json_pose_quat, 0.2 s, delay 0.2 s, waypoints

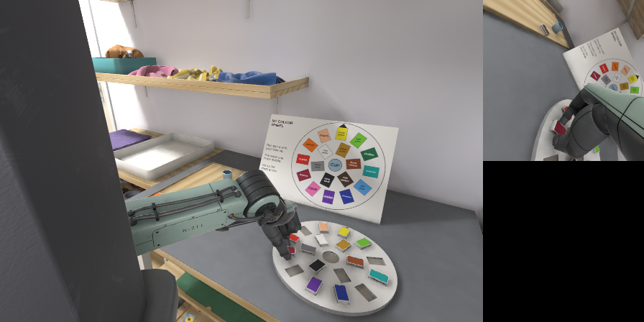R 267 -328 31, -11 -35 -93, 96 -30 0, 12, tips 19 34 149, 21 76 150, 9 54 76, -13 52 68. Base. Camera -204 -163 484, 91 -10 -40, -11 -99 0
{"arm": {"position": [0.267, -0.328, 0.031], "rotation": [0.111, 0.790, 0.583, -0.152], "gripper": 0.012, "thumb": [0.019, 0.034, 0.149], "index": [0.021, 0.076, 0.150], "middle": [0.009, 0.054, 0.076], "ring": [-0.013, 0.052, 0.068]}, "base": [0.000, 0.000, 0.000]}

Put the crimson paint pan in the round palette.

{"arm": {"position": [0.269, -0.328, 0.047], "rotation": [0.112, 0.790, 0.584, -0.153], "gripper": 0.021, "thumb": [0.019, 0.029, 0.149], "index": [0.020, 0.083, 0.150], "middle": [0.009, 0.055, 0.082], "ring": [-0.013, 0.049, 0.075]}}
